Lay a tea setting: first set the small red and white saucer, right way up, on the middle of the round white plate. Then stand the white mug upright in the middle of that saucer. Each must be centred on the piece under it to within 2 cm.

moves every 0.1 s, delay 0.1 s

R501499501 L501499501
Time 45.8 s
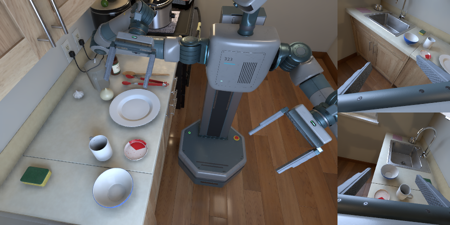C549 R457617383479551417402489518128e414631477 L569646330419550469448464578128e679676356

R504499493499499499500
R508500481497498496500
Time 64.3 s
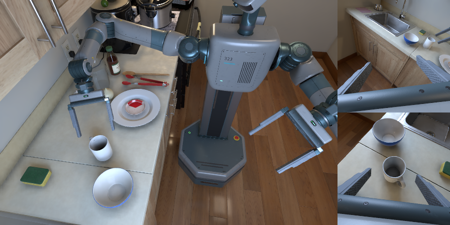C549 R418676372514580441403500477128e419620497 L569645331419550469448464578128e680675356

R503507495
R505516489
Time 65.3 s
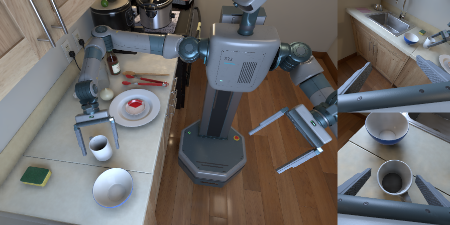C549 R421694359514580441403500477128e414631484 L569646330419550469448464578128e680675356

hold
hold
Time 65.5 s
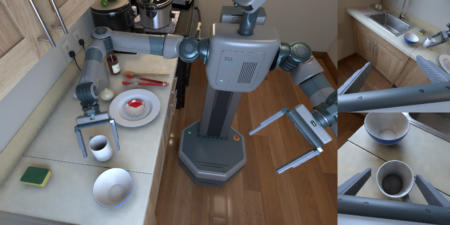C549 R421695359514580441403500477128e414631483 L569646330419550469448464578128e680675356

hold
R501498501500500500460
R501498501500500500460
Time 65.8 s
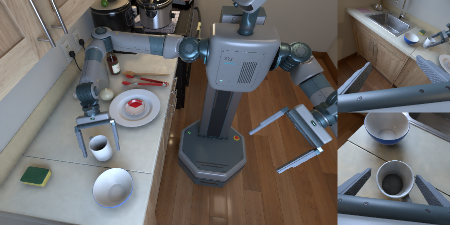C549 R421695359514580441403500477128e414631483 L569646331419550469448464578128e680675356

R501498501500500500460
R501498501500500500460
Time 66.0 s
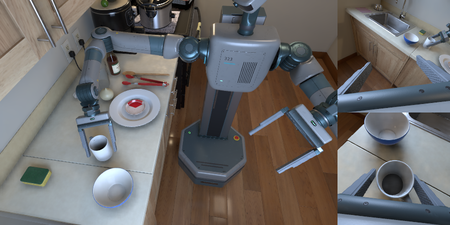C549 R421695359514580441403500477079e414631483 L569646330419550469448464578128e680675356

R501499501500500500490
R501499501500500500490
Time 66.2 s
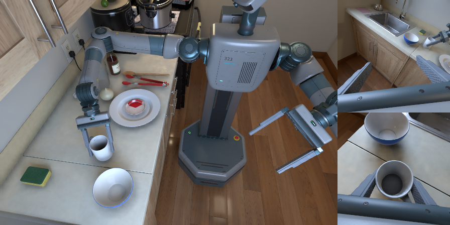C549 R421695359514580441403500477079e414631483 L569646330419550469448464578128e680675356

R501497501500500501490
R502488504
R505476509500499500500
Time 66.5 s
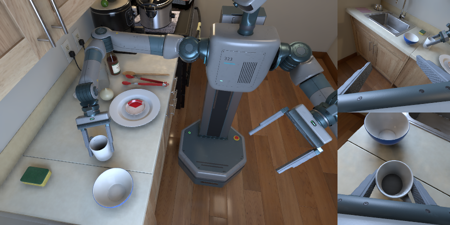C549 R421695359514580441403500477079e414631483 L569646330419550469448464578128e680675356

R510462520499497500500
R515454533500495500500
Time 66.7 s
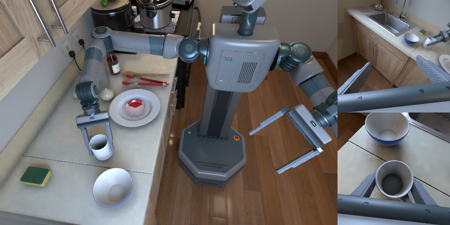C549 R422691360514580442403500477079e415629486 L569646330419550469448464578128e680675356

R521460548500494500500e513466542
R526472559500494500500e519462552
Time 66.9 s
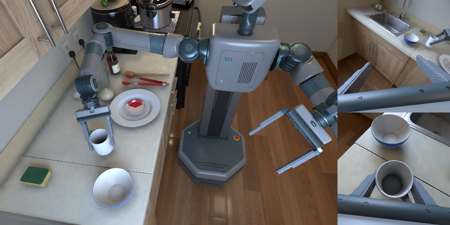C549 R424684365515580442403500474079e417623492 L569646330419550469448464578128e680675356

R529486566500494500500e524463557
R530494569500494500500
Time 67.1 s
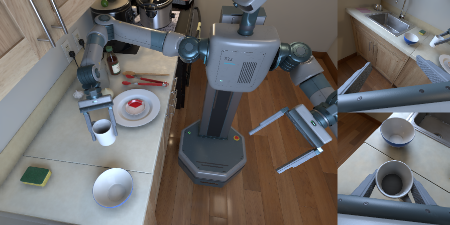C549 R429680375517580442404499471079e421616502 L569646330419550469448464578128e680675356

R531498570500494499500
R531500570501494499500
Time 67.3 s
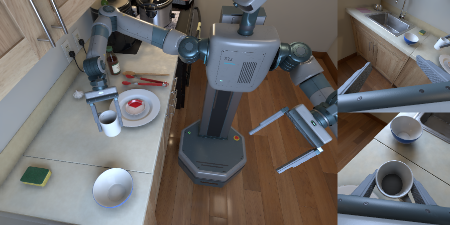C549 R434679386519580442405499468079e427611512 L569645331419550469448464578128e680675356

R531502570501495499500
R531503570501495500500
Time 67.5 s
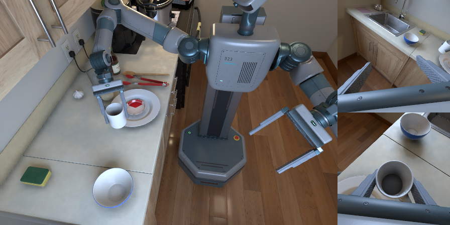C549 R439679397521580443406500465079e433608521 L569646330419550469448464578128e680675356

R530506568500495500500
R528508564500495500500
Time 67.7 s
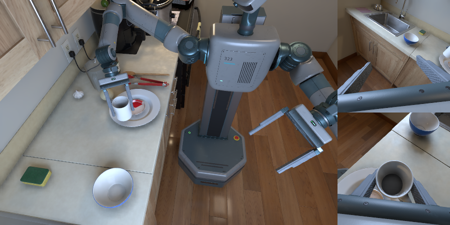C549 R443680406522580444407500463079e436607526 L569646330419550469448464578128e680675356

R523509552500495500500
R518508539e526508530
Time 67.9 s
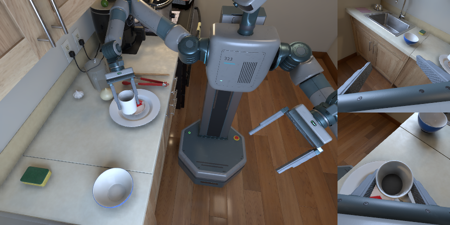C549 R448682419523579444408499460079e447607539 L569645331419550469448464578128e680675356

R511506523
R505503511501499500500
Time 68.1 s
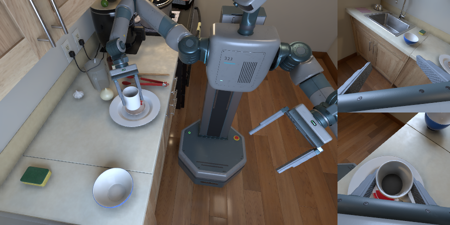C549 R451683424525579444409499458079e451608543 L569645331419550469448464578128e680675356

R502500504
hold
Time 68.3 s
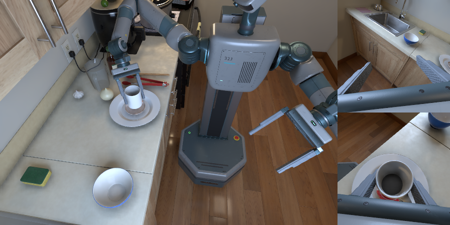C549 R452684426525580445409499458079e451608544 L569646330419550469448464578128e680675356

hold
hold
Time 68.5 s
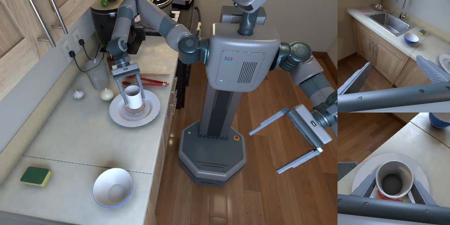C549 R452684426525580445409500458079e451608544 L569646330419550469448464578128e679675356

R501506502
R501514502
R501519501
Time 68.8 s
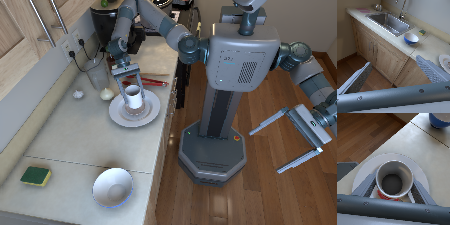C549 R452685426525580445409500458079e451609543 L569646330419550469448464578128e680675356

R501517501
R501514501
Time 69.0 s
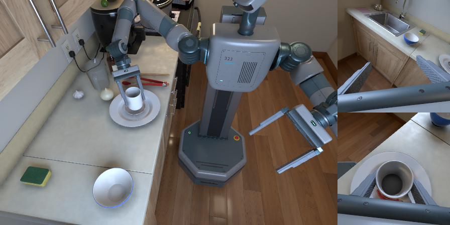C549 R452689426525580445409500458079e450609543 L569646330419550469448464578128e680675356

R502511502
hold
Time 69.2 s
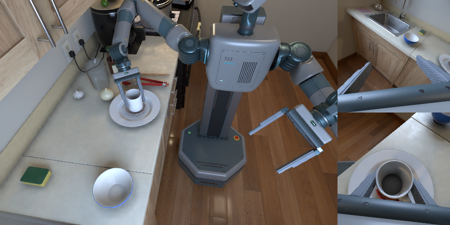C549 R452691426525580445409500458079e449610542 L569646330419550469448464578128e680675356

R501502501
R501500501
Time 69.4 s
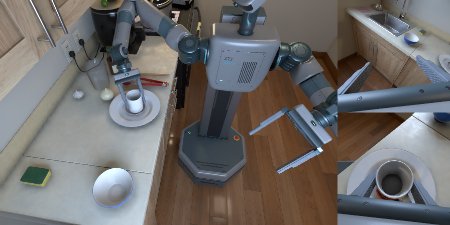C549 R452692426525580445409500458079e449610542 L569645330419550469448464578128e680675356

hold
R501500501500500500500
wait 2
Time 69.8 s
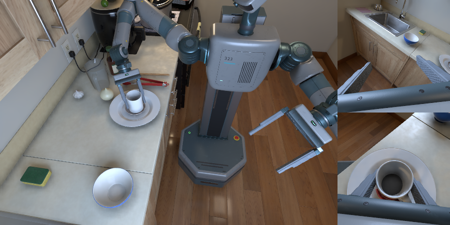C549 R452692426526580445409500458079e449610542 L569646330419550469448464578128e680675356

R501498501
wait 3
R501499501500500500540
R501499501500500500540
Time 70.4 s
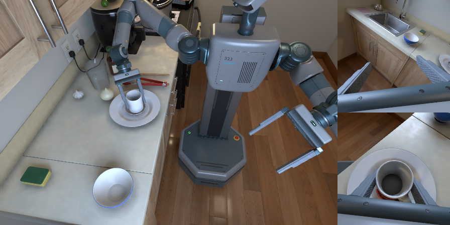C549 R452692426526580445409500458079e449610542 L569646330419550469448464578128e680675356

R501499501500500500540
R501499501500500500510
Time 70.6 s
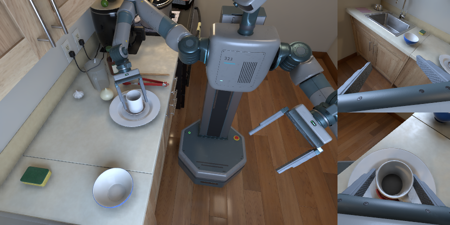C549 R452692426526580445409500458121e449610542 L569646330419550469448464578128e680675356

hold
hold
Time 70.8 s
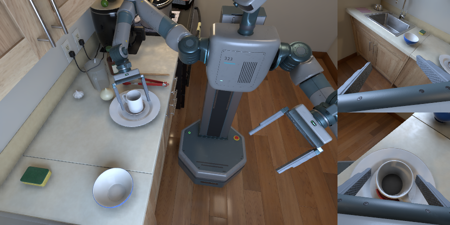C549 R452692426526580445409500458128e449610542 L569646330419550469448464578128e680675356

R500496503
R497488508
R494478515
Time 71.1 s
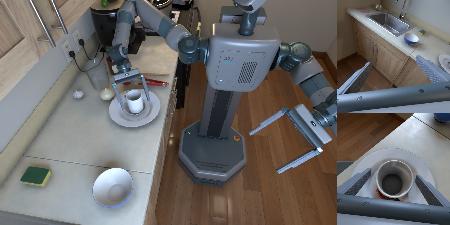C549 R452691427526580445409500458128e450610543 L569646330419550469448464578128e680675356

R491467522
R488458527499499500500
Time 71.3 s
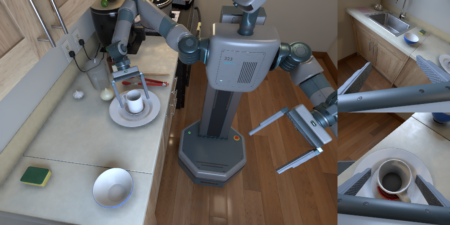C549 R450687430526580445409500458128e453610546 L569646330419550469448464578128e680675356

R487452530497496499500
R488450530495493497500
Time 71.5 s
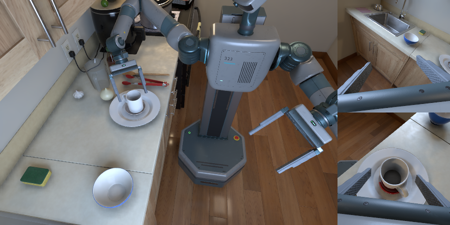C549 R448679435526579445410500457128e459610550 L569646331419550469448464578128e680675356

R489450530493489496500
R491454528492488495500
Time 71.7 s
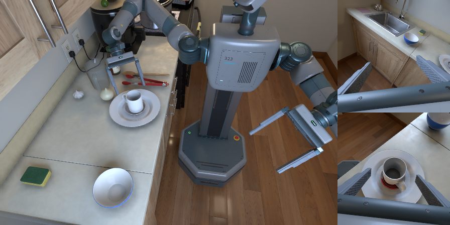C549 R446671440531577444412500453128e462613554 L570645331419550469448464578128e680675356

R493461523492489495500
R495471517494491496500
